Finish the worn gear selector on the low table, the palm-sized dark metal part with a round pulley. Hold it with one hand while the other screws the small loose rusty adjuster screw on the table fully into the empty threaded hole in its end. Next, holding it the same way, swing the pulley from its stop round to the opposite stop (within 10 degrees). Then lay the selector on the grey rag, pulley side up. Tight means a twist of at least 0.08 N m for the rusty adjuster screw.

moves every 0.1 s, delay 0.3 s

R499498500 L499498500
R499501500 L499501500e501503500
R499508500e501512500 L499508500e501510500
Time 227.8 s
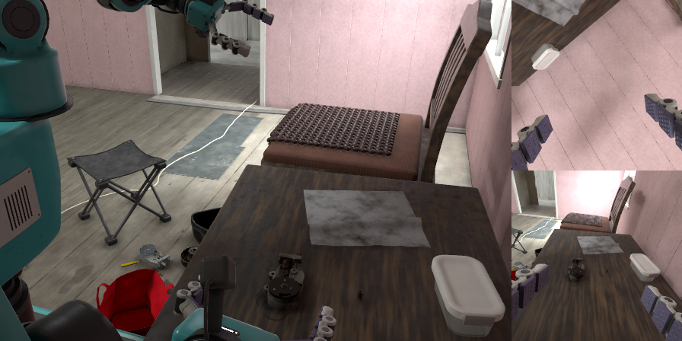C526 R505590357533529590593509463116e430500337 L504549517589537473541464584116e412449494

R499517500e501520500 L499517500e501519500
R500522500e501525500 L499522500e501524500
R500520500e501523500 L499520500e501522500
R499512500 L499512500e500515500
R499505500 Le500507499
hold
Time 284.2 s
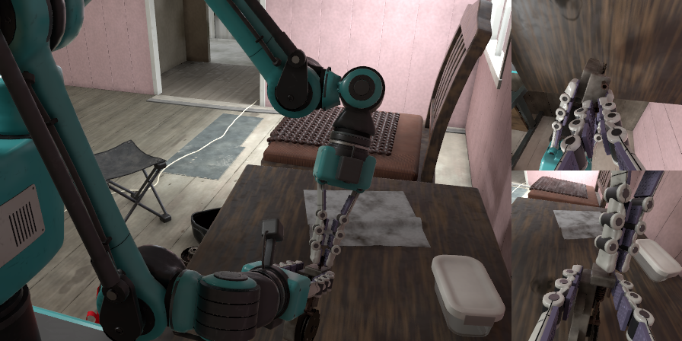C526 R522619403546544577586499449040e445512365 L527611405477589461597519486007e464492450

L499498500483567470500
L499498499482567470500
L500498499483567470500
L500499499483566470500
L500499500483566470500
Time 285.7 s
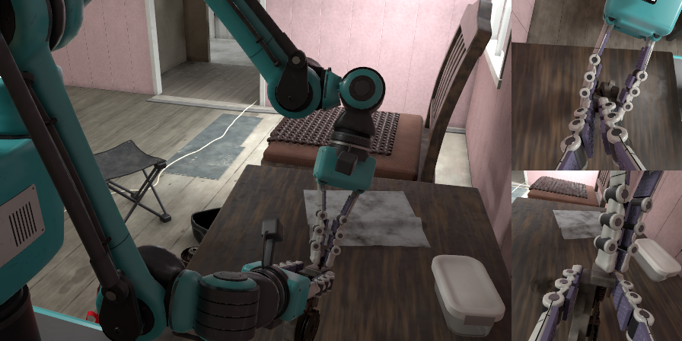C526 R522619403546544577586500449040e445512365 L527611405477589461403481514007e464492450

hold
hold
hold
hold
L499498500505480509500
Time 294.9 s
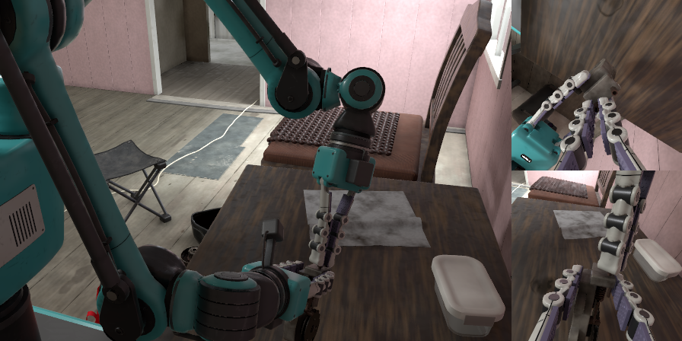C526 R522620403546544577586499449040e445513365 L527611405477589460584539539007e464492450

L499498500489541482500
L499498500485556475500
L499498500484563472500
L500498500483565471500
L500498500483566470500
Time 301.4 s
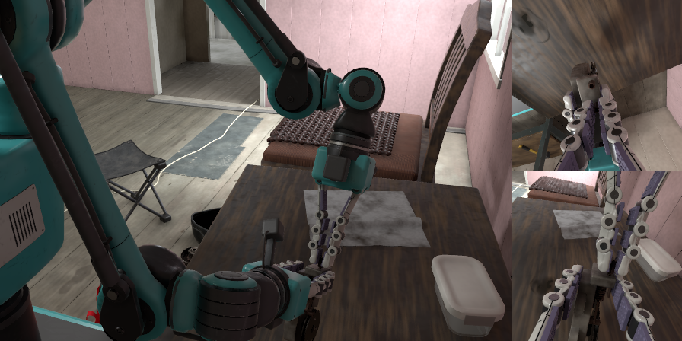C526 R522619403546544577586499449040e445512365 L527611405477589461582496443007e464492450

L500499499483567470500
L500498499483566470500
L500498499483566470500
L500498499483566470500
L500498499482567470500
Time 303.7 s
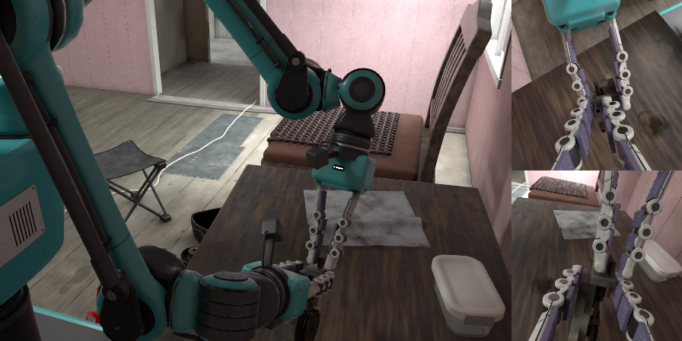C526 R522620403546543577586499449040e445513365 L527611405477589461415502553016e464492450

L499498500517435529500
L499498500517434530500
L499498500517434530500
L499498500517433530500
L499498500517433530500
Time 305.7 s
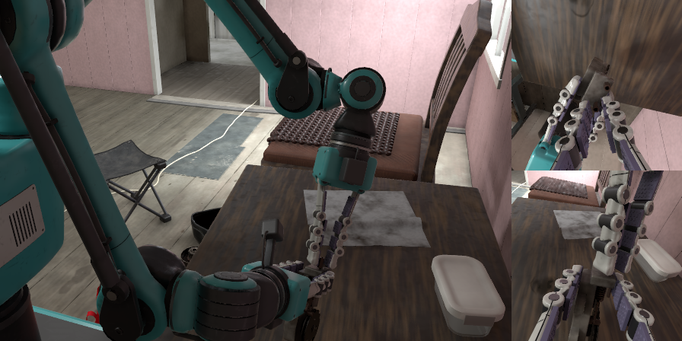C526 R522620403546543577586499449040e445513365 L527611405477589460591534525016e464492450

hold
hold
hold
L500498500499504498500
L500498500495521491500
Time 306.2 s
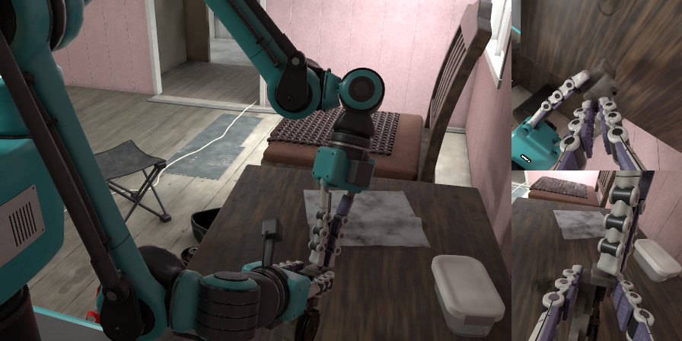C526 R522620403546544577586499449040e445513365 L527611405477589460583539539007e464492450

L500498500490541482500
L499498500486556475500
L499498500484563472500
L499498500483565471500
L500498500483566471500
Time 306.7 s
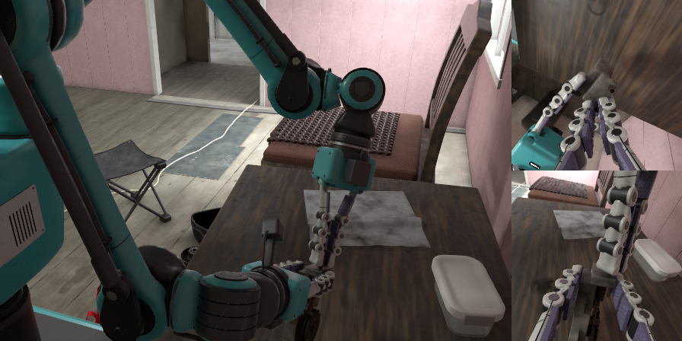C526 R522620403546544577586499449040e445513365 L527611405477589460592533521007e464492450

L500498500483566470500
L500498500483566470500
L500498500483567470500
L500498500483567470500
L500498499483567470500
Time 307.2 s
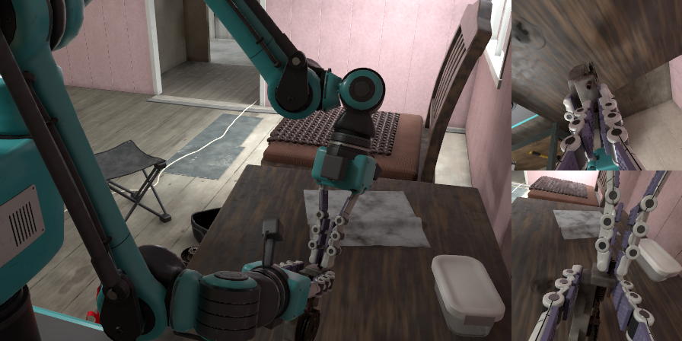C526 R522620403546544577586500449040e445512365 L527611405477589461576491436007e464492450

L500498499483566470500
L500498499483566470500
L500498499482567470500
L500498499482567470500
L500498499482567470500
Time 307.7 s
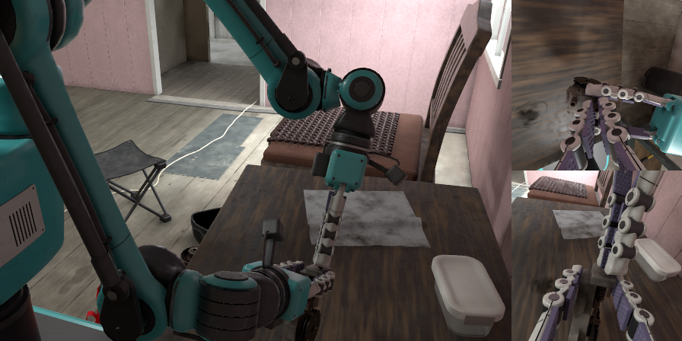C526 R522619403546544577586499449040e445512365 L527611405477589461485457411007e464492450

L499498499483566470500
L499498499483566470500
L499498499483566470500
L499498499483563472500
L499498499488546480500
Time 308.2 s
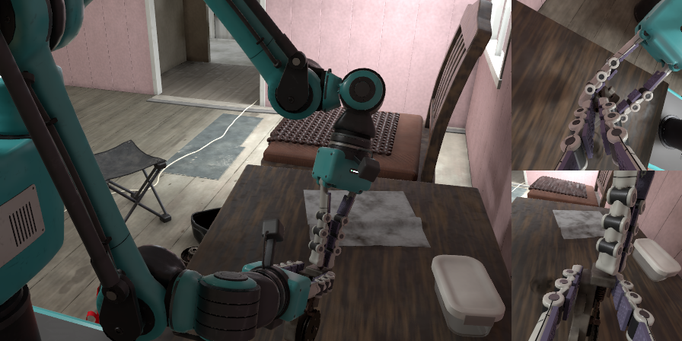C526 R522619403546544577586499449040e445512365 L527611405477589461409466476007e464492450

L499498499493526488510
L499498499497511495509
hold
hold
hold
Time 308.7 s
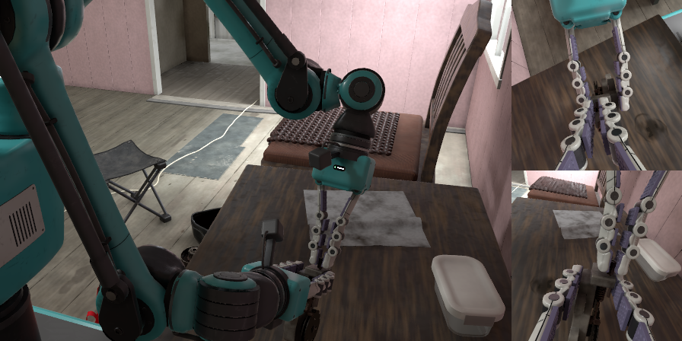C526 R522619403546544577586499449040e445512365 L527611405478589461414501551007e464492450

hold
L500498501505479509500
L500498501510458518500
L500498501514442526500
L499498500516436529500
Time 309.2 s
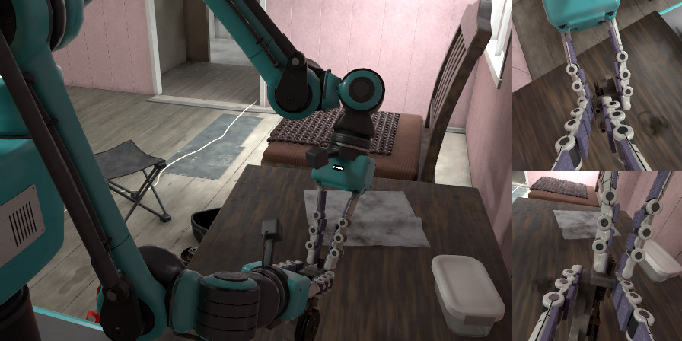C526 R522620403546543577586499449040e445513365 L527611405477589460415501552016e464492450

L499498500517435530500
L499498500517434530500
L499498500517434529500
L499498500517433529500
L499498500517433530500
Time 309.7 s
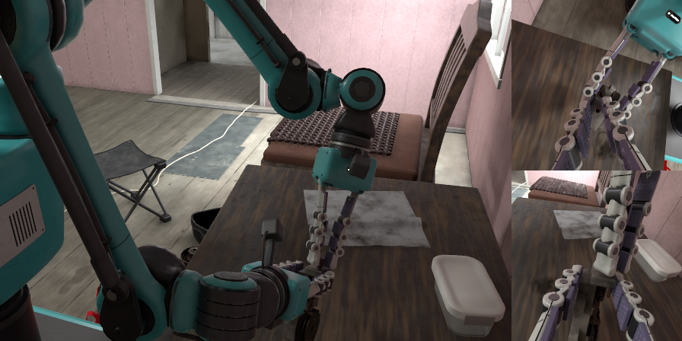C526 R522620403546543577586499449040e445513365 L527611405477589460415462464016e464492450

L499498500517433530500
L499498500517434530500
L499498500517434530500
L499498500517434529500
L499498500517433529500
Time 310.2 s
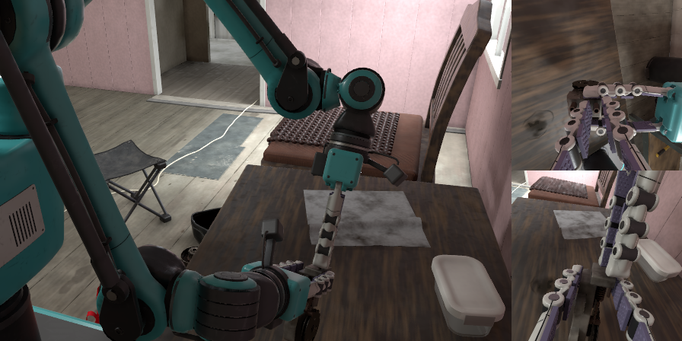C526 R522620403546543577586499449040e445513365 L527611405477589460488457411016e464492450

L499498500517433529500
L499498500517433530500
L499498500516434530500
L500499500516434530500
L500499500517434529500
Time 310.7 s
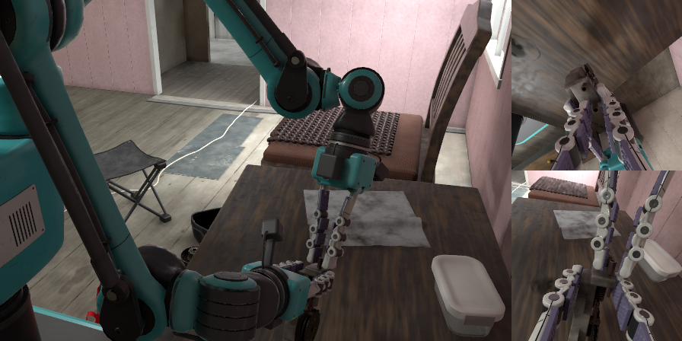C526 R522619403546543577586499449040e445513365 L527611405478589460578492438016e464492450

L499498500516437528500
L499498500512454520500
L499498500507474512500
L499498500503489505500
L499498500501497501484
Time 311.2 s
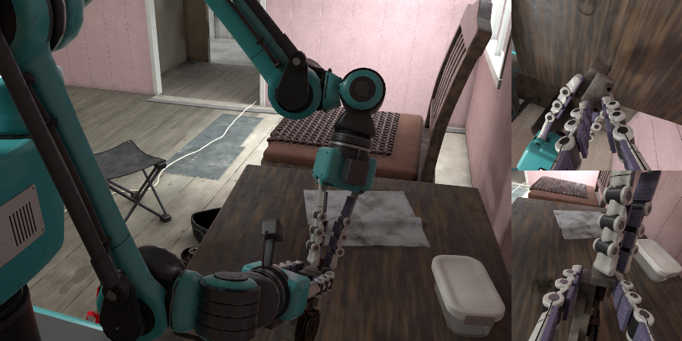C526 R522620403546543577586499449040e445513365 L527611405477589460591534524016e464492450

L499498500500499500500
hold
hold
L499498500499504498500
L499498500495521491500
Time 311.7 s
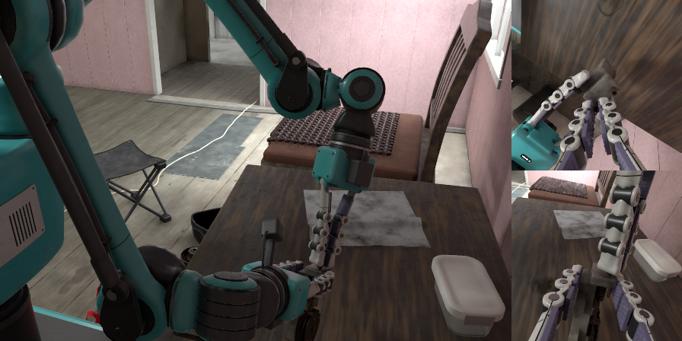C526 R522620403546544577586499449040e445513365 L527611405477589460583539539007e464492450

L499498500490541482500
L499499500486556475500
L500499500484563472500
L500499500483565471500
L500498500483566470500
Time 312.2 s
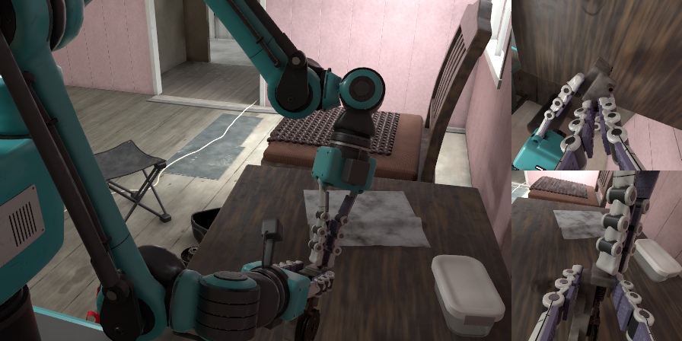C526 R522620403546544577586499449040e445512365 L527611405477589461595530513007e464492450

L499498500483566470500
L499498500483567470500
L500499500483567470500
L500499499483567470500
L500499499483566470500
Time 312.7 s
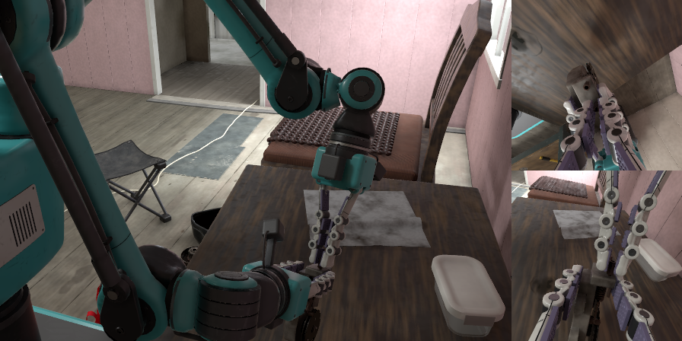C526 R522620403546544577586499449040e445512365 L527611405477589460569486429007e464492450

L500498499483566470500
L500498499483566470500
L500498499482567470500
L500498499482567470500
L500498499482567470500
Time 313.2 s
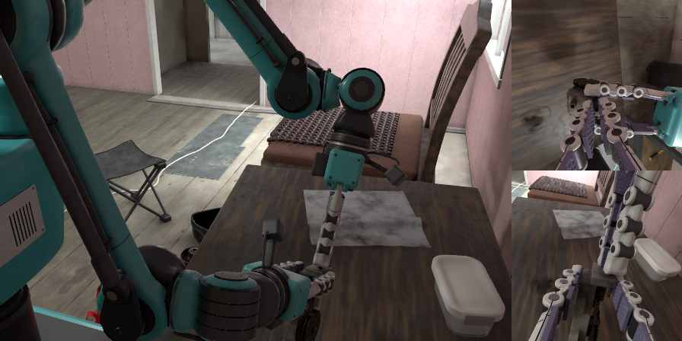C526 R522620403546544577586499449040e445513365 L527611405477589461475456414007e464492450

L499498499483566470500
L499498499483566470500
L499498499483566470500
L499498499483563472500
L499498499487546479500
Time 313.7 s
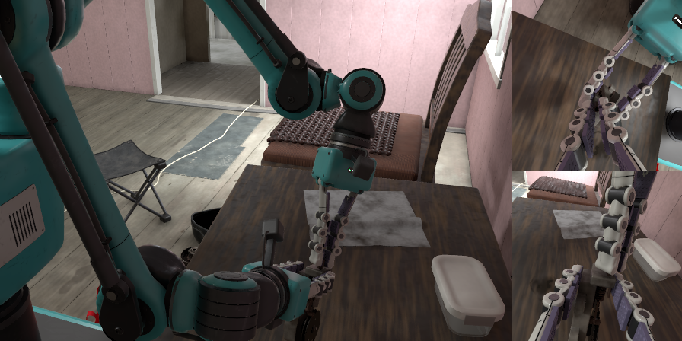C526 R522619403546544577586499449040e445512365 L527611405477589461406469485007e464492450

L499498499493526488510
L499498499497511495509
hold
hold
hold
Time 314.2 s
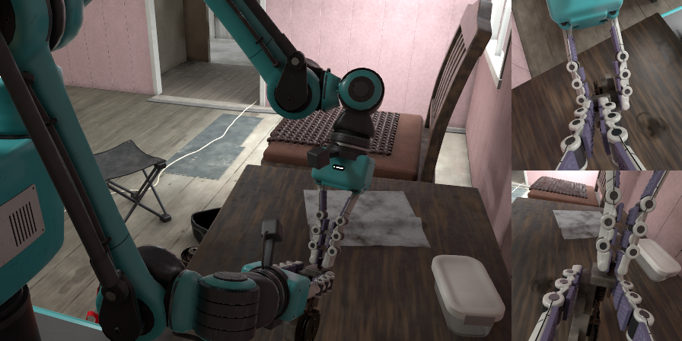C526 R522619403546543577586499449040e445512365 L527611405478589460414501552013e464492450

hold
L500498501505479509500
L500498501510458519500
L500498501515442526500
L499498500516436529500
L499498500517435529500
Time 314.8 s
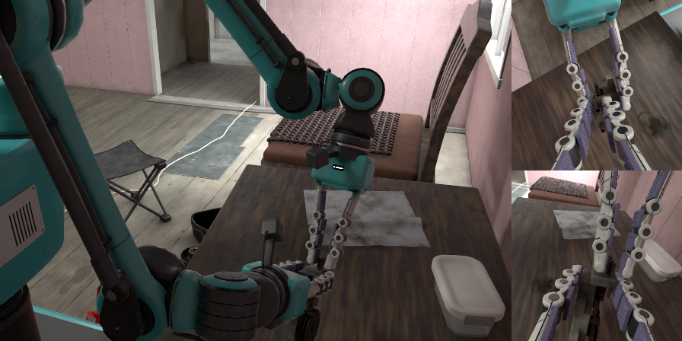C526 R522620403546543577586499449040e445513365 L527611405477589460413500549016e464492450

L499498500517434529500
L499498500517434529500
L499499500517433530500
L499499500517433530500
L499499500517433530500
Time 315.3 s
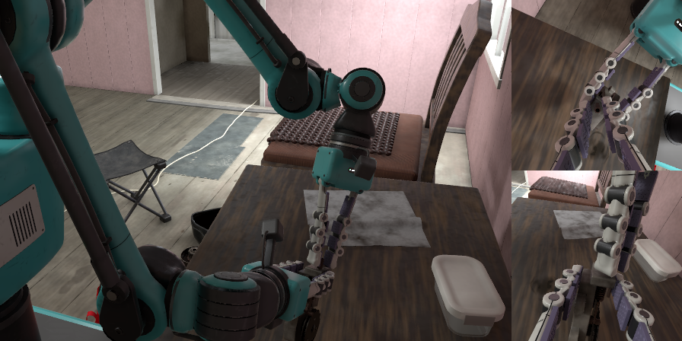C526 R522620403546543577586499449040e445513365 L527611405477589460415462464016e464492450

L499498500517434530500
L499498500517434529500
L499498500517434529500
L499498500517433529500
L499498500517433530500
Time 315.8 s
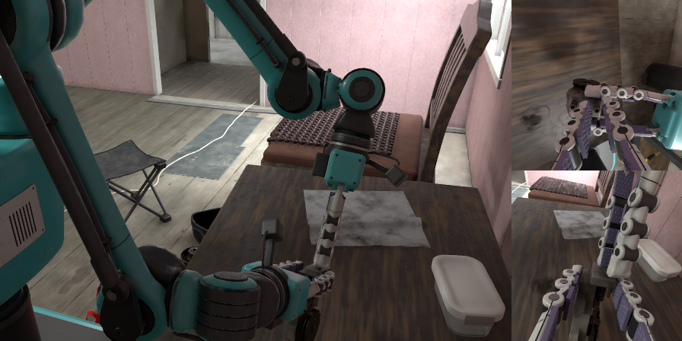C526 R522620403546543577586499449040e445513365 L527611405477589460498459409016e464492450

L499498500516433530500
L499498500516434530500
L499498500517434529500
L499498500517434530500
L499498500516437528500
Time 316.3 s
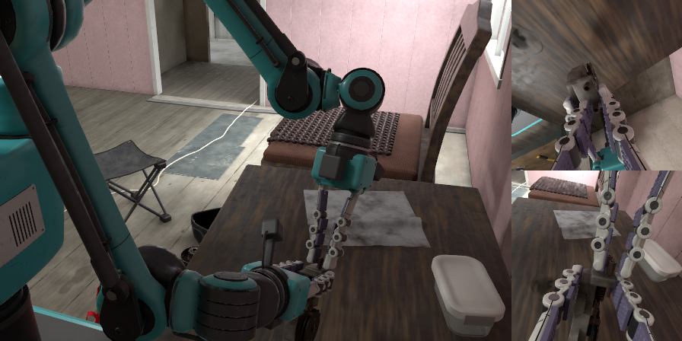C526 R522620403546543577586499449040e445513365 L527611405477589460583497445016e464492450

L500498500512454520500
L500499500507474511500
hold
L499498500501496501484
L499498500500499500500
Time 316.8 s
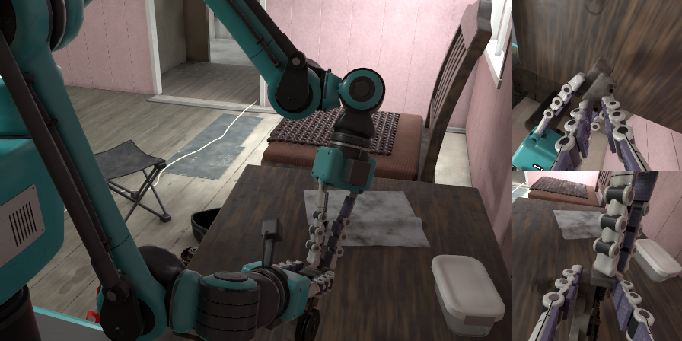C526 R522620403546543577586499449040e445513365 L527611405477589460588536530016e464492450

hold
hold
L499498500499504499500
L499498500495521491500
L499498500490541482500
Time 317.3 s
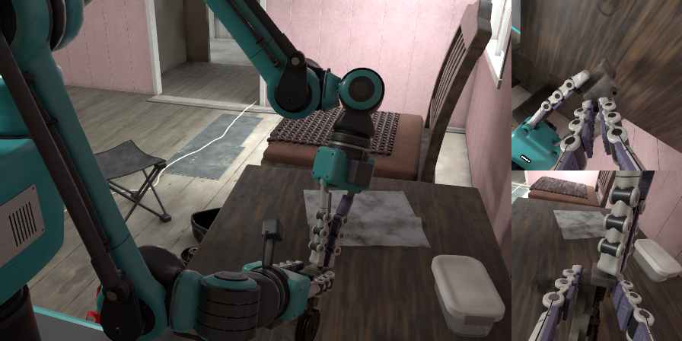C526 R522619403546544577586499449040e445513365 L527611405478589460584539539007e464492450

L499498500486556475500
L499498500484563472500
L500499500483565471500
L500499500483566471500
L500499500483566470500
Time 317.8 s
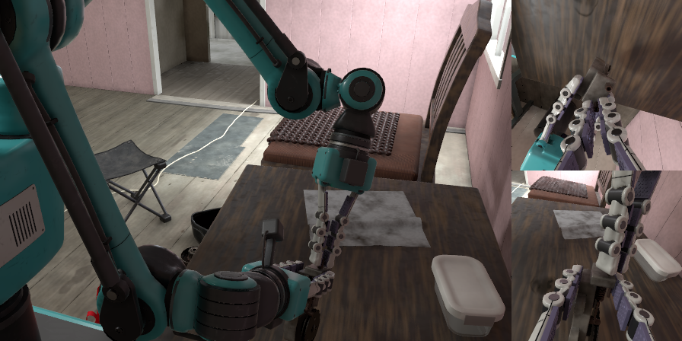C526 R522620403546544577586499449040e445512365 L527611405477589461596526504007e464492450

L500498500483567470500
L499498500483567470500
L500498500483567470500
L500499499483566470500
L500498499482566470500
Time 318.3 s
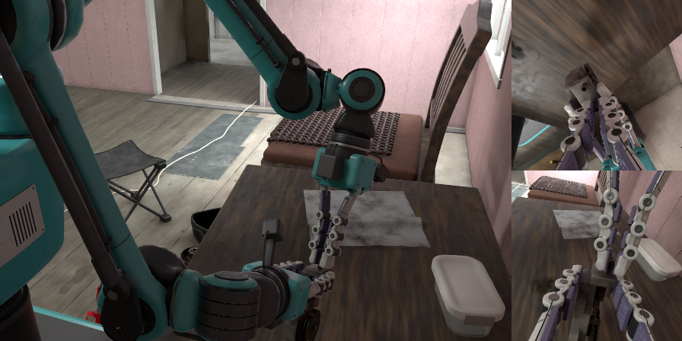C526 R522620403546544577586499449040e445512365 L527611405477589461553477418007e464492450

L500498499482566470500
L500498499483567470500
L500498500483567470500
L499499499483567470500
L499499499482566470500
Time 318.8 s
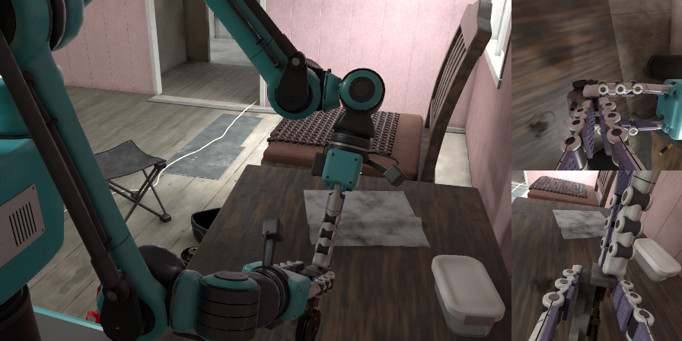C526 R522620403546544577586499449040e445512365 L527611405477589460466454418007e464492450

L499498499482566470500
L499498499482566470500
L499498499484563472500
L499498499488546479500
L499498499493526488510
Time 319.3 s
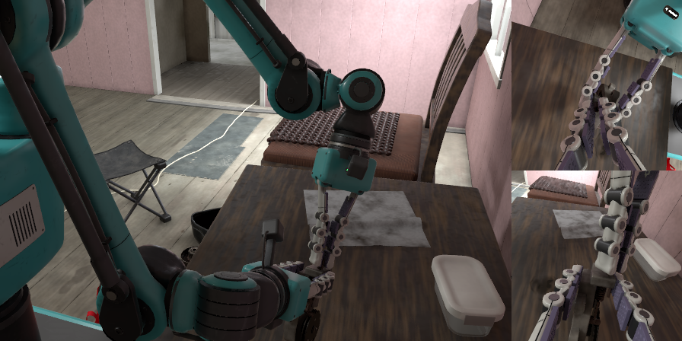C526 R522620403546544577586499449040e445512365 L527611405477589460404473494007e464492450

L499498499497511495509
hold
hold
hold
hold
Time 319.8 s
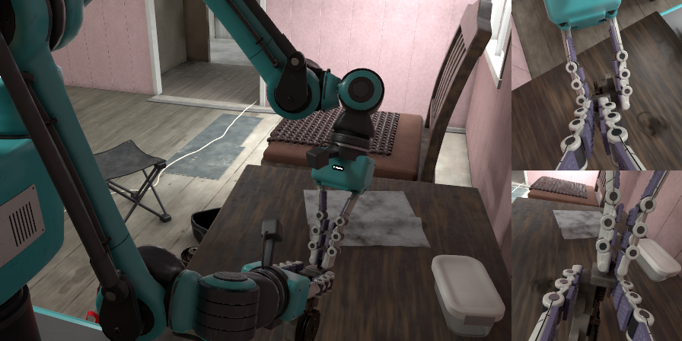C526 R522619403546544577586499449040e445512365 L527611405478589460414501552008e464492450

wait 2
L500498501505479509500
L500498501510458519500
L500498501514442526500
L499498500516436528500
L499498500517435529500
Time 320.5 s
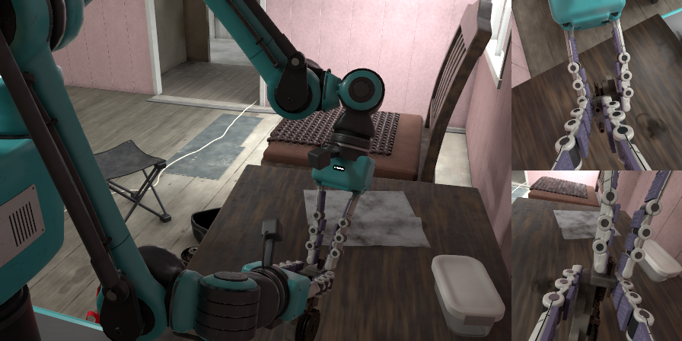C526 R522620403546543577586499449040e445513365 L527611405477589460407493536016e464492450

L499498500517434530500
L499498500517434530500
L499499500517433530500
L499498500517434530500
L499498500517434530500
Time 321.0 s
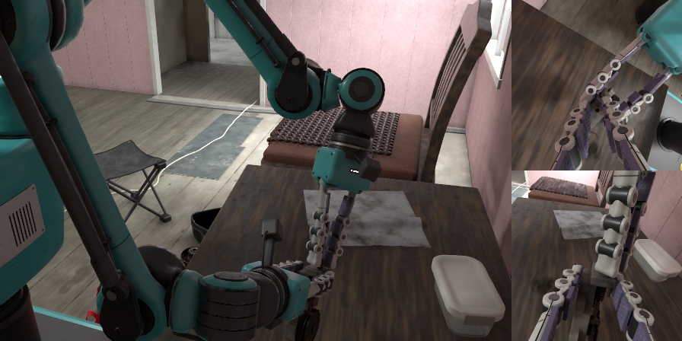C526 R522619403546543577586499449040e445513365 L527611405477589460420460456016e464492450

L499498500517434530500
L499498500517433529500
L499498500517433529500
L499498500517433529500
L499499500517434530500
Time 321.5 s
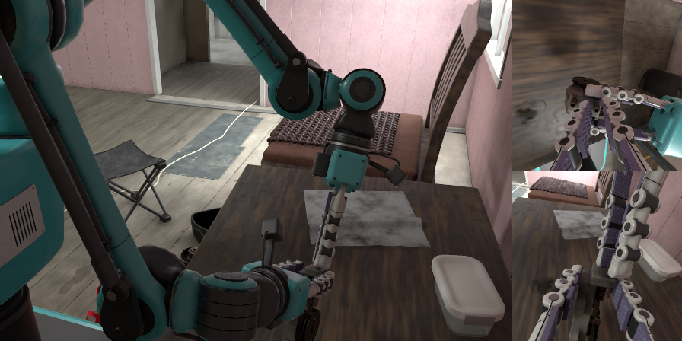C526 R522620403546543577586499449040e445513365 L527611405477589460508461408016e464492450

L500499500517434530500
L500498500517433530500
L499498500517433530500
L499498500517433529500
L499498500516437528500
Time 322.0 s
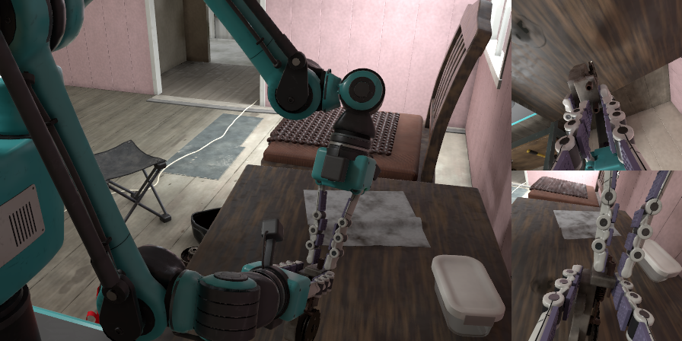C526 R522620403546544577586499449040e445513365 L527611405477589460588501452016e464492450

L499498500512454520500
hold
hold
L499498500500497501484
hold
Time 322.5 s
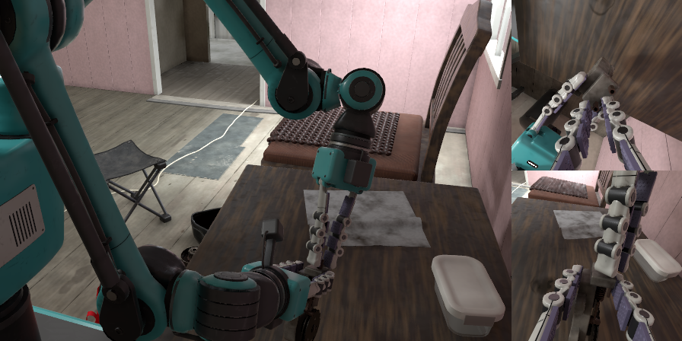C526 R522620403546543577586499449040e445513365 L527611405477589460586537534016e464492450

hold
L499499500500500500500
L499499500499503499500
L499499500495521491500
L499498500490541482500
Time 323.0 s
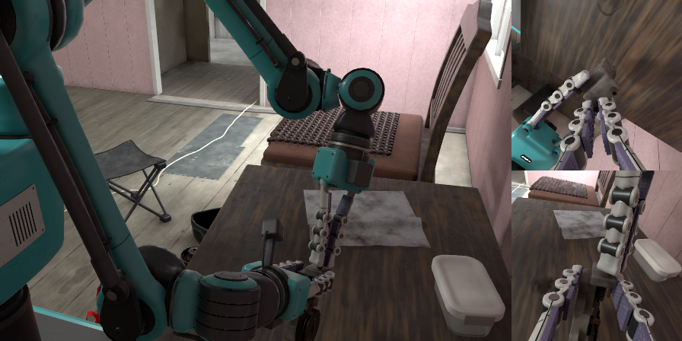C526 R522620403546544577586499449040e445513365 L527611405477589460584539539007e464492450

L499498500486556475500
L499498500484563472500
L500499500483565470500
L500499500483566470500
L500499500483566470500
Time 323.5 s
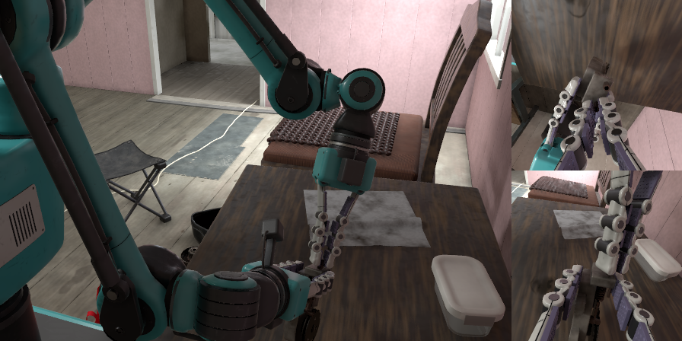C526 R522620403546544577586499449040e445512365 L527611405477589460597523495007e464492450

L500499500483566470500
L500498499483567470500
L500498499483567470500
L500498499483567470500
L499499500483566470500
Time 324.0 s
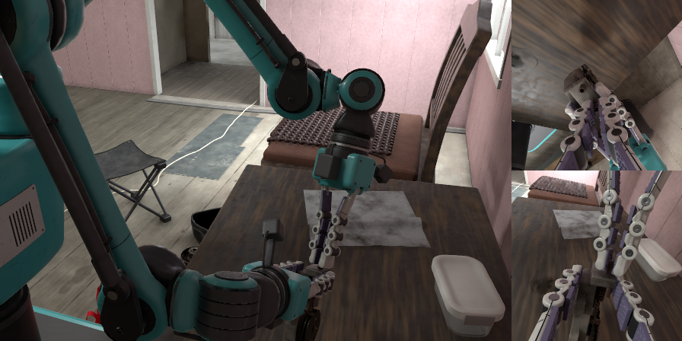C526 R522620403546544577586499449040e445513365 L527611405477589460554477419007e464492450

L499499500482566470500
L499499500482566470500
L500498499482567470500
L500498499483567470500
L500498499483566470500
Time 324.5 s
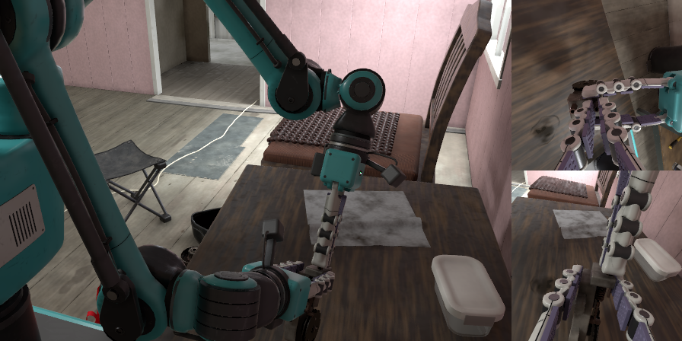C526 R522620403546544577586499449040e445512365 L527611405477589460456454423007e464492450

L499499499482566470500
L499499499482566470500
L499499499483563471500
L499498499488546479500
L499498499493526488510
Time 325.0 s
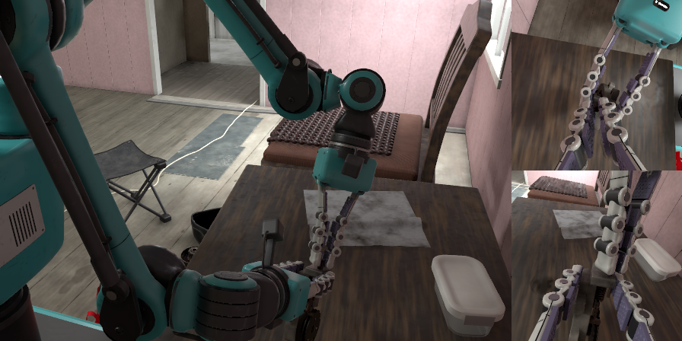C526 R522620403546544577586500449040e445512365 L527611405477589460403477504007e464492450

L499498499497511495509
hold
hold
hold
hold
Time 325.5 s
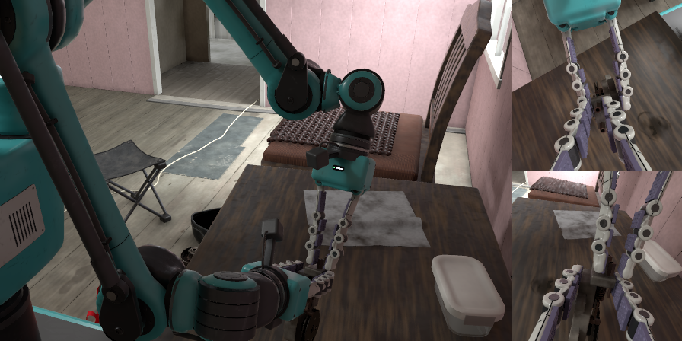C526 R522619403546543577586499449040e445513365 L527611405477589460415502552016e464492450

L500498500505479509500
L500498500511458518500
L499498501515442526500
L499498500516436529500
L499498500517435529500
L499498500517434529500
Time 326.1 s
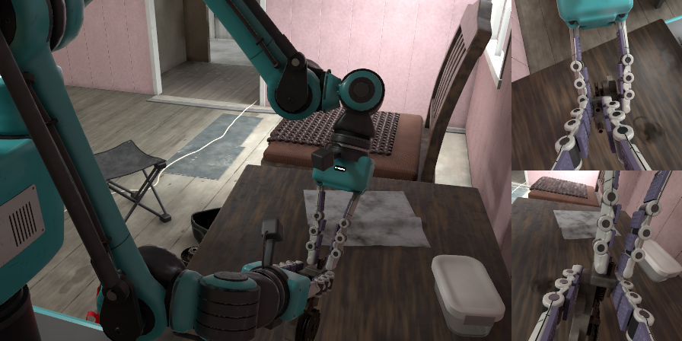C526 R522620403546543577586499449040e445513365 L527611405478589460405489528016e464492450

L499498500517434530500
L499498500517433530500
L499498500517433530500
L499498500517433529500
L499498500517434529500
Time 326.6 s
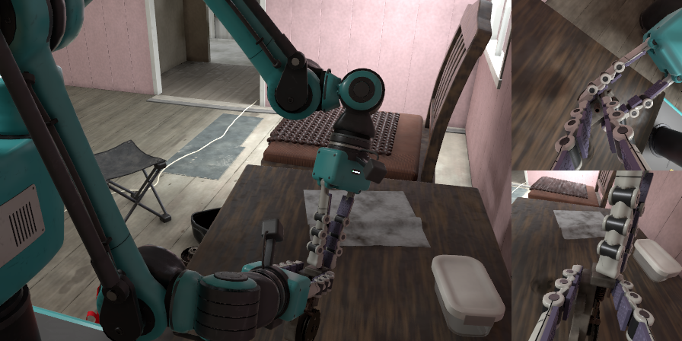C526 R522620403546543577586499449040e445513365 L527611405477589460426458447016e464492450

L499499500517434529500
L500499500517434530500
L500499500517433530500
L499498500517433530500
L499498500517433529500
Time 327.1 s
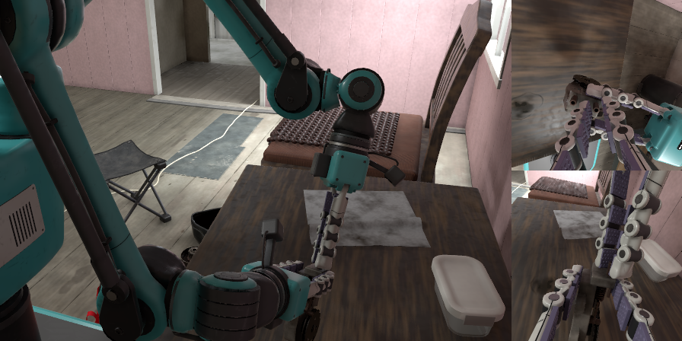C526 R522619403546543577586499449040e445513365 L527611405478589460518464408016e464492450

L499498500517433529500
L499498500517433529500
L499498500517434529500
L499498500516437528500
L499498500511454520500
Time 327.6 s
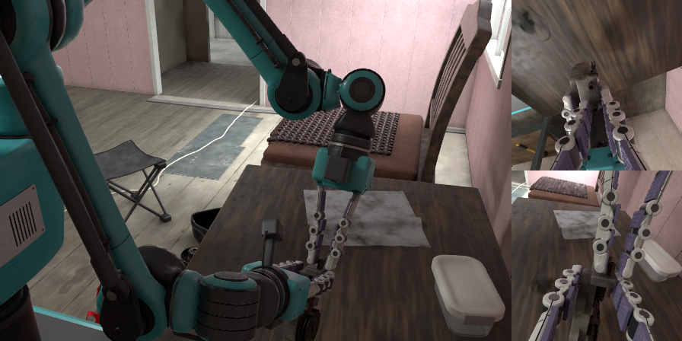C526 R522619403546543577586499449040e445513365 L527611405477589461592506461016e464492450

L499498500506474511500
hold
L499498500501497501484
hold
L499498500500500500500
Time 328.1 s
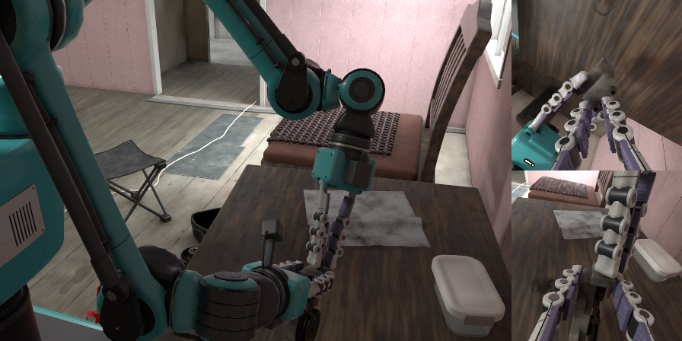C526 R522620403546543577586499449040e445513365 L527611405477589460585538536016e464492450

hold
hold
hold
L500498500495520491500
L500499500490540482500
L500499500486556475500
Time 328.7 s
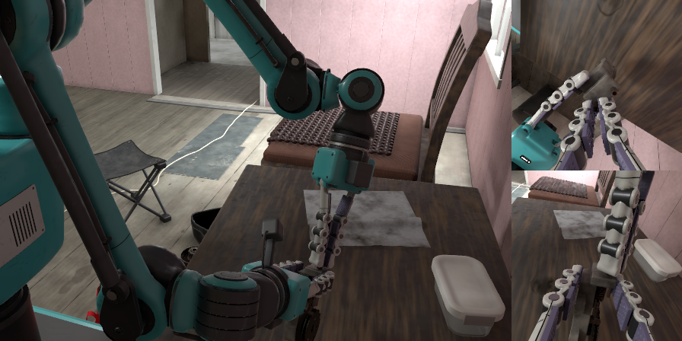C526 R522619403546544577586499449040e445512365 L527611405478589460584539539007e464492450

L499499500484562472500
L499498500483564471500
L499498500483565471500
L500498500484565471500
L500499500484565471500
